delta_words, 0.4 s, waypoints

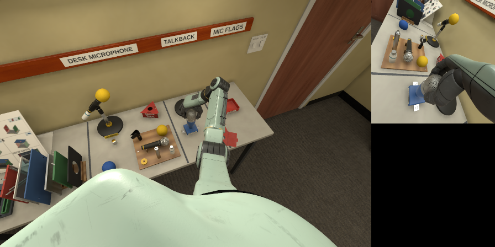R 31 768 584, 0 100 0, -97 0 22, 47, tips 21 22 149, 31 87 150, 8 88 150, -13 51 68. Base. Head 46 55. Camera 915, 0 82 57, 100 0 0

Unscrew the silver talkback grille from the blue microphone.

R right 2 up 3 away 3 ccw 21 close 14t498529493i497485497m499485496r500500500 B500500500
